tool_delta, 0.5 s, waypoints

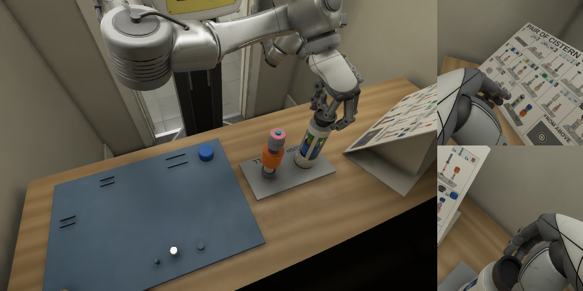R 244 391 393, -1 100 -1, 47 0 -88, 54, tips 13 16 134, 26 86 136, 7 86 135, -11 43 71. L 376 467 603, 23 46 -86, -97 0 -26, 104, tips 9 10 133, 25 -112 135, 6 -113 135, -11 -113 131. Base. Camera 600, -3 79 61, 100 3 0

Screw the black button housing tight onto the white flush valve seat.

R499500499500501387499t500500500i500500500m500501500r500500500 L500500500500500500500i500500500m500500500 B500501500
